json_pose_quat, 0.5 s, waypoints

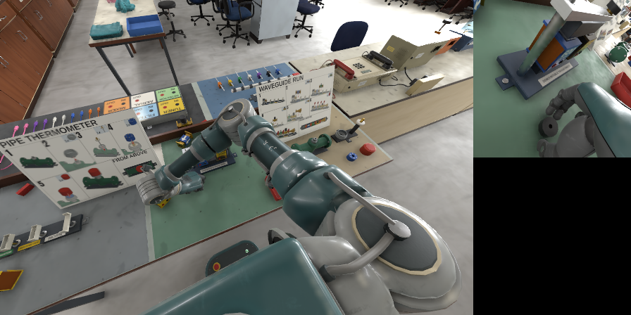R 424 33 20, 0 0 -100, 34 -94 0, 37, tips 15 22 124, 23 74 125, 7 74 124, -10 40 65, -22 39 59. Base. Head -24 57. Camera 118 -30 657, 49 -22 -84, -41 -91 0
{"arm": {"position": [0.424, 0.033, 0.020], "rotation": [0.001, 0.985, 0.174, 0.001], "gripper": 0.037, "thumb": [0.015, 0.022, 0.124], "index": [0.023, 0.074, 0.125], "middle": [0.007, 0.074, 0.124], "ring": [-0.010, 0.040, 0.065], "little": [-0.022, 0.039, 0.059]}, "base": [0.000, 0.000, 0.000], "head": [-0.420, 1.000]}

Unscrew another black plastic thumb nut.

{"arm": {"position": [0.413, 0.004, 0.073], "rotation": [0.000, 0.999, -0.053, 0.000], "gripper": 0.043, "thumb": [0.015, 0.018, 0.125], "index": [0.023, 0.075, 0.125], "middle": [0.007, 0.076, 0.125], "ring": [-0.010, 0.040, 0.066]}}
